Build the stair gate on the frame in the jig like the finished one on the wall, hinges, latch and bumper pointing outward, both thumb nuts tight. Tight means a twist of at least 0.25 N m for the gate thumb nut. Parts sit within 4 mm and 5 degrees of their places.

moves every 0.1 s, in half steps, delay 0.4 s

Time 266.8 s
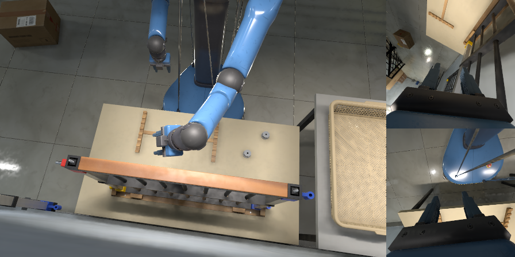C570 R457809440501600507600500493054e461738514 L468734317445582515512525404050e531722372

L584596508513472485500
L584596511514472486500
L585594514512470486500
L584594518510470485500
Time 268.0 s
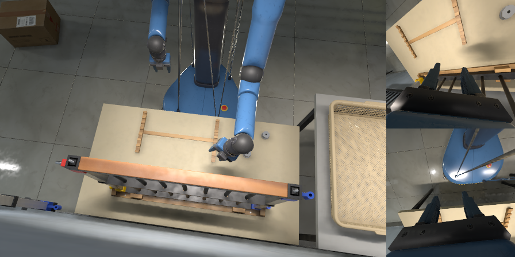C570 R457809440501600507600500493054e461738514 L524800326468594508577531444050e557751400

L590588527500472476500
L590582524497474476500
L585572521496478478500
L568554517495484482500
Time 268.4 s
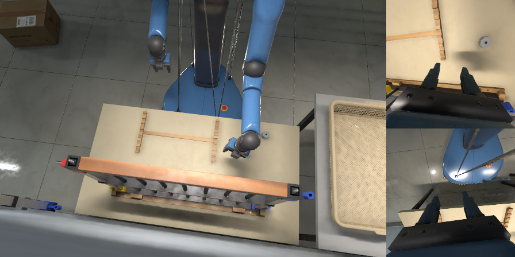C570 R457809440501600507600500493054e461738514 L542821333482598505592519464050e561756409

L547534510496488488500
L524516504
L506504502
hold
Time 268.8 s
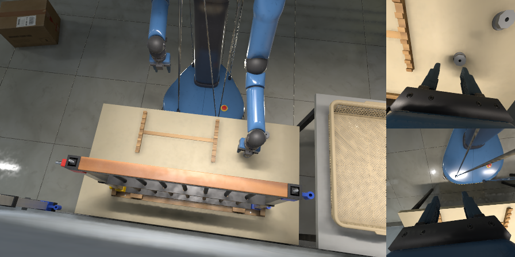C570 R457809440501600507600500493054e461738514 L561837338497600501598503480050e564757415

hold
hold
hold
L499500497
hold
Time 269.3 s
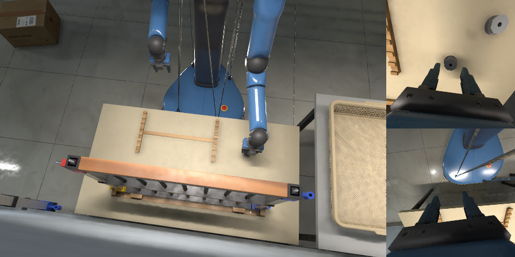C570 R457809440501600507600500493054e461738514 L564839339500600500599500483050e564757415

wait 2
L500518500
L501536498499500497500
L499538497
L498532499
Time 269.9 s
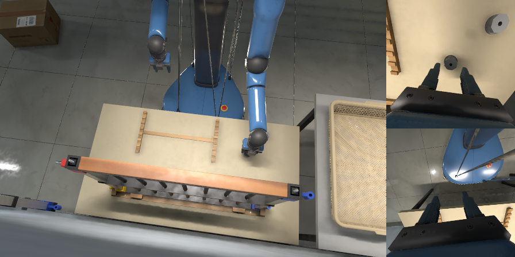C570 R457809440501600507600500493054e461738514 L563839338500600500599500483050e564757415

L500528500
L500524500
L502514501
hold
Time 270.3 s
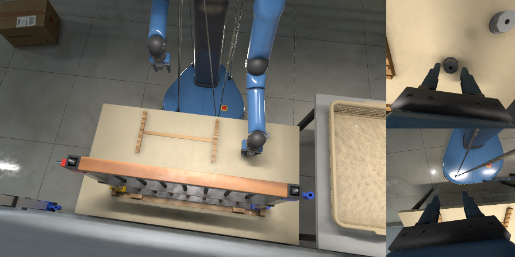C570 R457809440501600507600500493054e461738514 L563846338501600500599499483050e564756411

hold
L500498500500500500460
L500500500500500500460
L499500502500500500460
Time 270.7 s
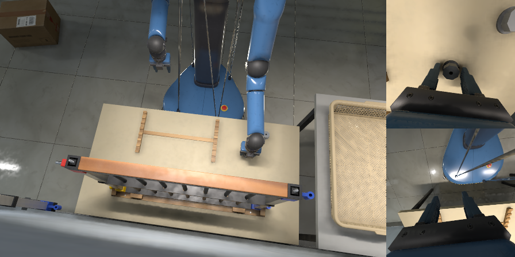C570 R457809440501600507600500493054e461738514 L564851338501600500599499483050e564756409

hold
hold
L500500500500500500464
hold
hold
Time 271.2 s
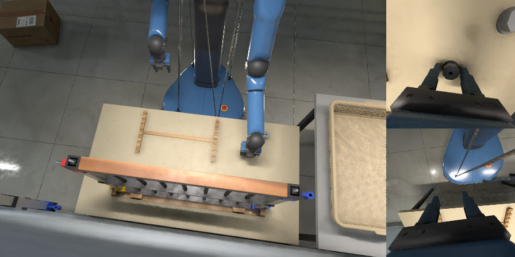C570 R457809440501600507600500493054e461738514 L564851338501600500599499483036e564756410

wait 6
L501502498
hold
hold
R506510477501500496496 L500474500
R513524451501500488500 L502446501
R519536429500500483500 L500436507
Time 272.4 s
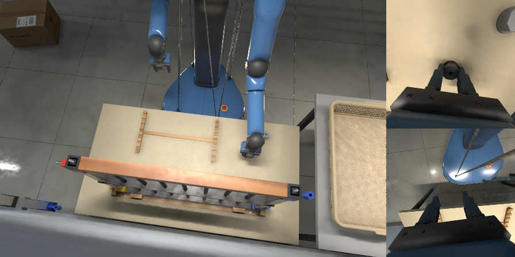C570 R457809440501600507600500493054e461738514 L564851338501600500599499483034e564756409

R523542412499500480500 L498440521
R530548402498502477500 L498454554503502499500
R535550401499502480500 L495468590504502498500
R543548404502498487500 L493472614502500497500
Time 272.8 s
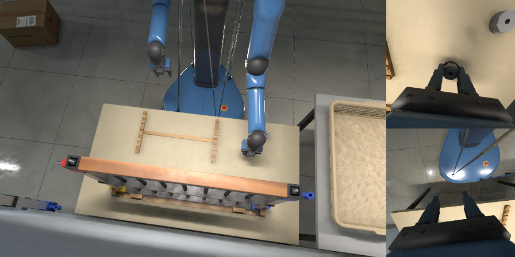C570 R459814430508599507599492494053e463745505 L564841339501600499599499483034e564757415

R551542409503492492500 L494468624501500496500
R561534413502488501500 L496462625501502496500
R570528414501484510500 L496458625502504497500
R576524416497484515500 L497458623503504499500
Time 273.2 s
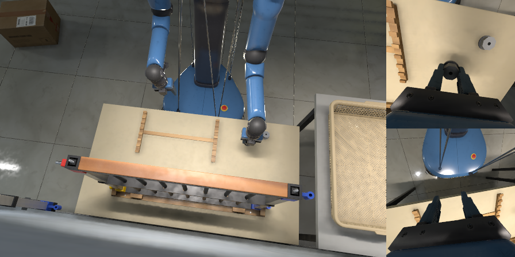C570 R467825408522597508597478493050e459756483 L563833356502600501598498482034e564761435

R576524419493486517500 L497458623504504501500
R572526425488488518500 L497458626506504502500
R565526433486492517500 L497460626508502503500
R550522447487496513500 L498462621508502503500
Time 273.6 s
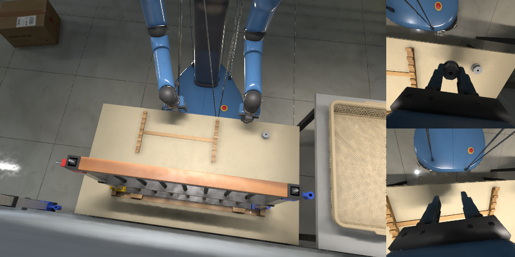C570 R482832389515598511599484504050e456760459 L561824383505600501598496480034e566758462

R533516465489498509500 L500464611506502502500
R514508483 L500468587503500502500
L500476558502500504500
R498500499 L500488529
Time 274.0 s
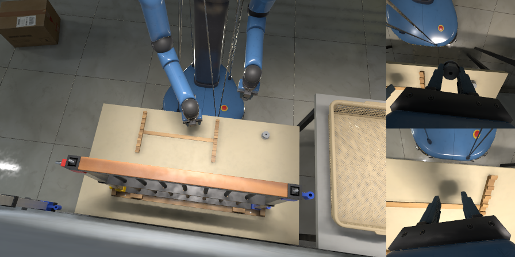C570 R497838374502600503599498511050e463760443 L561815411503600505597498477034e572747486

hold
R500500500
hold
hold
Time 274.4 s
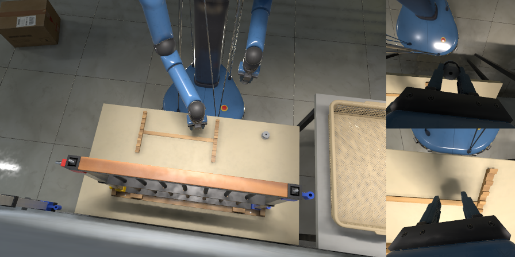C570 R499839372500600500599500512050e465759440 L561809424501600507597500477034e577738497

hold
L499500502
R500502500 L499500502
hold
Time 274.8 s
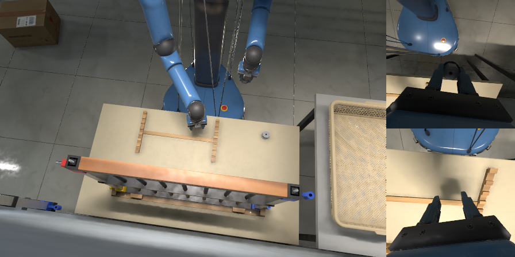C570 R499839372500600500599500512050e464759441 L561809424501600507597500477034e577738497

hold
hold
B501501503
B503505512
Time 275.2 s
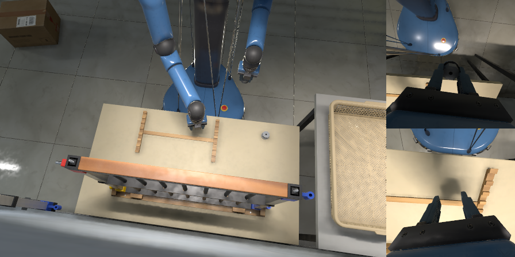C570 R499840372500600500599500512050e464759441 L561809425502600507597500477034e577738497

B506510525
R501500498 B509515538
B512519550
B514523559
B516526565
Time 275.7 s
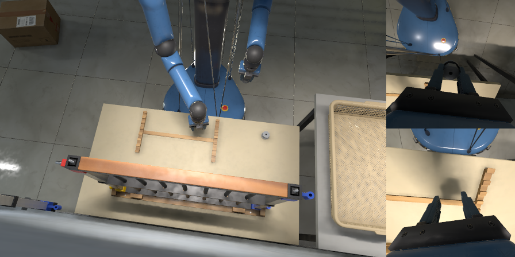C570 R504839370500600500599499516050e467759437 L564809425502600507598500481034e578738498

B516527570
B516528572
B516528572
B516527569
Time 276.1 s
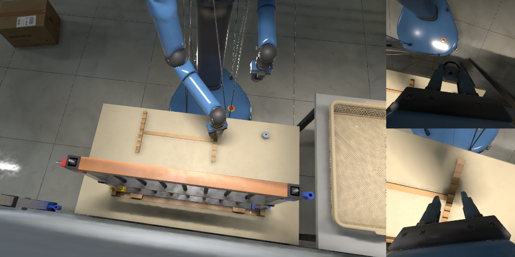C570 R531840362500600501594500533050e483759422 L580809427500600507600500499034e581738502

B515524564
B513521556
B510517546
B508513535
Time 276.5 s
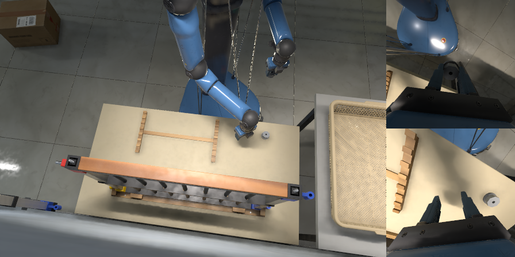C570 R565840360500600501585500553050e505759408 L599809434498600507598500521034e583738507

B506508523
hold
hold
hold
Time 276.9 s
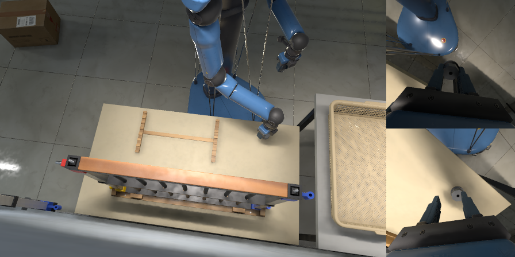C570 R588840363500600500576500565050e521759401 L610810441497600507594500535034e583738511

hold
hold
hold
hold
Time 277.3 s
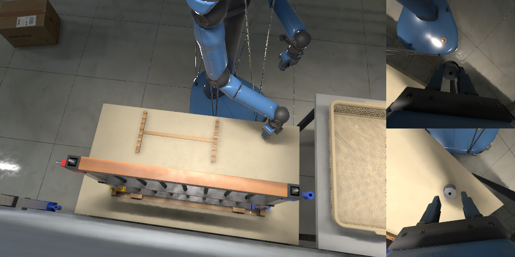C570 R590840363500600500575500566050e523759400 L611809442497600507593500537034e583738511

hold
hold
R499518497
R501534496
